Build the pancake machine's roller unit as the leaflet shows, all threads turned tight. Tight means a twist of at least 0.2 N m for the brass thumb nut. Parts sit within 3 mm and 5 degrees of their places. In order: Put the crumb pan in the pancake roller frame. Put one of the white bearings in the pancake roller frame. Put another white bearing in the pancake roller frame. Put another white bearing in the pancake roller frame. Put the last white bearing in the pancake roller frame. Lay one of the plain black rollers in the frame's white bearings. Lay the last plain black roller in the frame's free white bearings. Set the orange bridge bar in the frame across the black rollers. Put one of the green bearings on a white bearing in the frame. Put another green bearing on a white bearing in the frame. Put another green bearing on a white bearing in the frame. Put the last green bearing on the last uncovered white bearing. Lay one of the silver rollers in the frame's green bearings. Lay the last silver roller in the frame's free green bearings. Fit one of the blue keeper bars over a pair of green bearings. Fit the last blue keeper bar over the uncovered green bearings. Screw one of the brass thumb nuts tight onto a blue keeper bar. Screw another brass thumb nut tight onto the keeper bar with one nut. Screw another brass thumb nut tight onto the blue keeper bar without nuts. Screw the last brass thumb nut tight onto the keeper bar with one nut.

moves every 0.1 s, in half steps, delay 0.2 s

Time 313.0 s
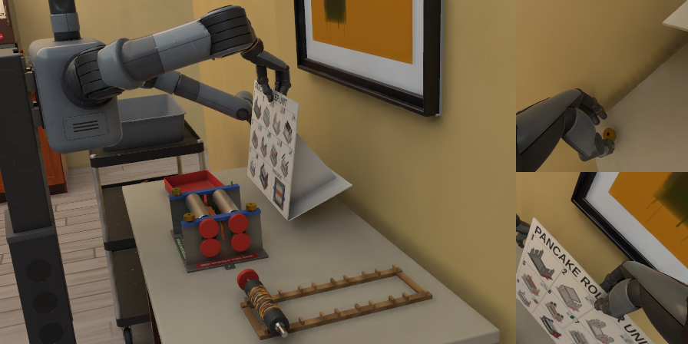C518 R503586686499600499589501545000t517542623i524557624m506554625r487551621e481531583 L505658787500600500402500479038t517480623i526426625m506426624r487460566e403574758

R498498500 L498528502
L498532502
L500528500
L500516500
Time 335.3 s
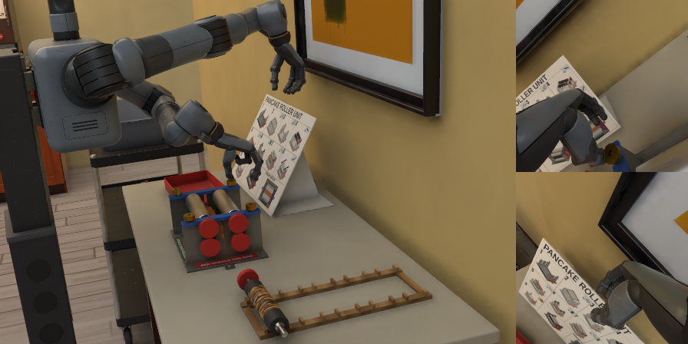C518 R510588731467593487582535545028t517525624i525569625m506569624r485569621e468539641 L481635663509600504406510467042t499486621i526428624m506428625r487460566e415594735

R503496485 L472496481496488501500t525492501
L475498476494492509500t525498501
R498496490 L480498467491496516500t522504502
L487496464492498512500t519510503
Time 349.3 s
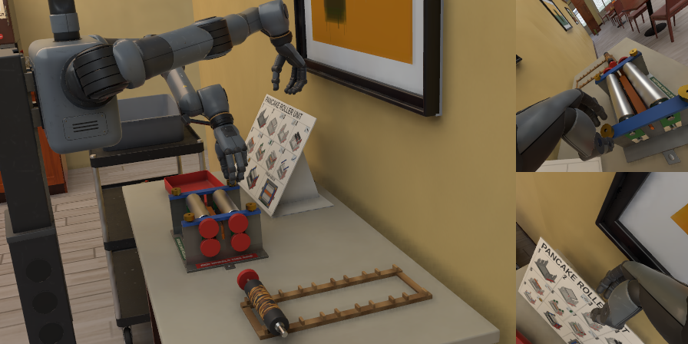C518 R511588729466593487582536545028t517525624i525569625m506569624r485569621e468540641 L471632660502600500454501589034t517479623i526427625m506429623r487459561e415558754

L465504600t500499500r500500502
L459522615498498502500e408470543
L459526615500496502500r500500501e409468534
L459526613e413474524
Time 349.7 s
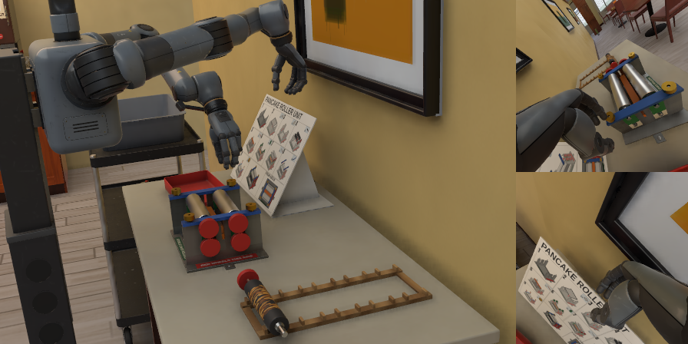C518 R511588729466593487582536545028t517525624i525569625m506569624r485569621e468540641 L467626674502600500453501588035t517479624i526428625m506428624r487460566e402550763

R501500496 L461528611500498502500e418476517
L463526610500498500500e424480509
L461526614500496500500
L460528617
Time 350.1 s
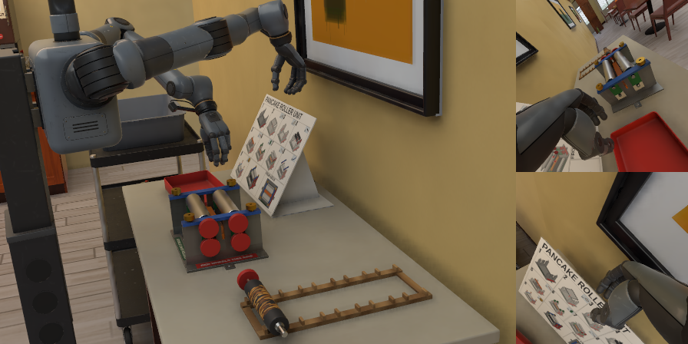C518 R511588729466593487582536545028t517525624i525569625m506569624r485569621e468540641 L457631699502600499451502587035t517479624i526428625m506428624r487460567e382543768

L459526613502498502500
L465524600502498502500
L472520582
L481512556
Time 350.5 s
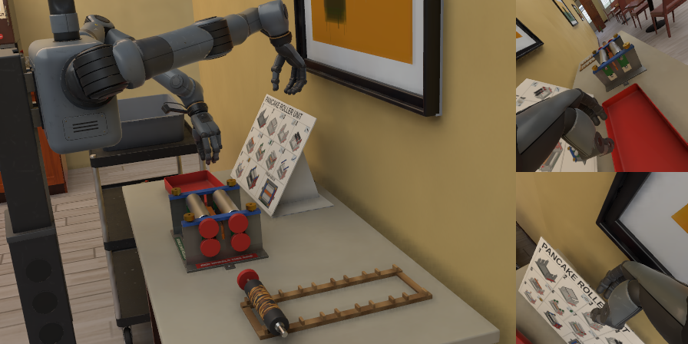C518 R511588729466593487582536545028t517525624i525569625m506569624r485569621e468540641 L449637725502600499449502586035t517479624i526428625m506428624r487460567e367541769

L488508535
L495504517
hold
L500500498500498500500
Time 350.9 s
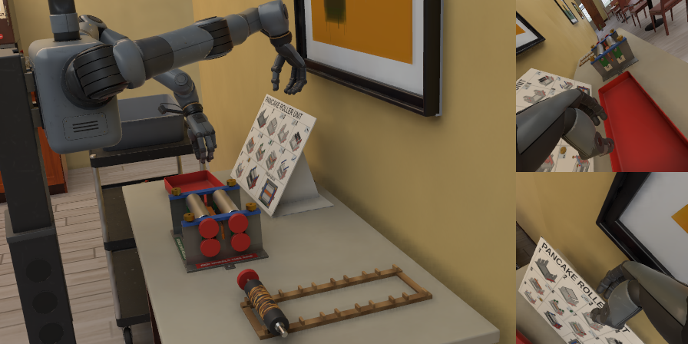C518 R511588729466593487582536545028t517525624i525569625m506569624r485569621e468540641 L444640738502600499449502586034t517479624i526428625m506428624r487460567e362541769

hold
hold
hold
hold
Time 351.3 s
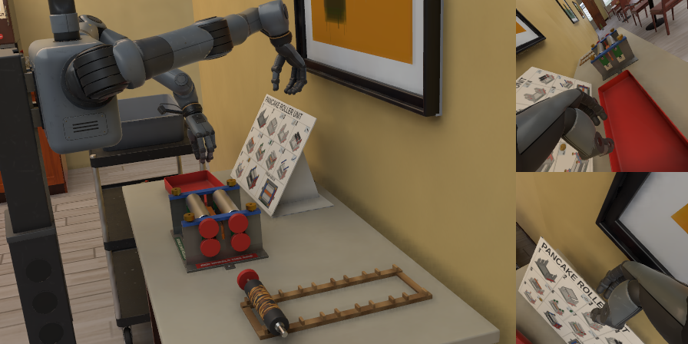C518 R511588729466593487582536545028t517525624i525569625m506569624r485569621e468540641 L444641739502600499448502585034t517479624i526428625m506428624r487460567e362541769

hold
hold
hold
hold
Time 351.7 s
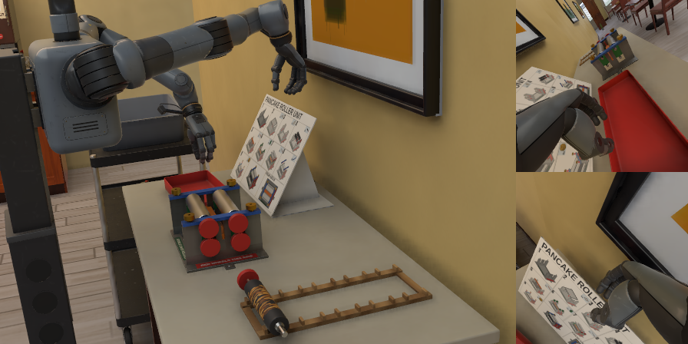C518 R511588729466593487582536545028t517525624i525569625m506569624r485569621e468540641 L444641739502600499448502585034t517479624i526428625m506428624r487460567e362541769

hold
hold
hold
hold
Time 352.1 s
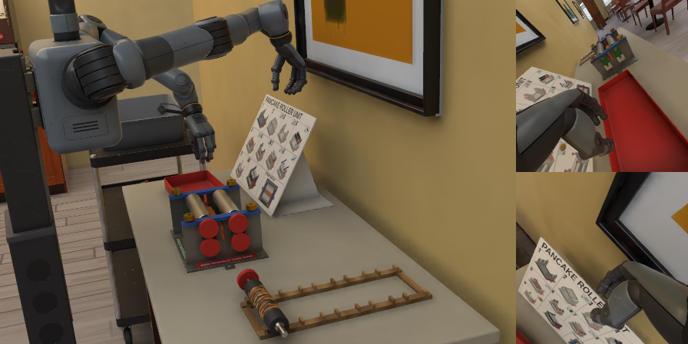C518 R511588729466593487582536545028t517525624i525569625m506569624r485569621e468540641 L444641739502600499448502585034t517479624i526428625m506428624r487460567e362541769

done
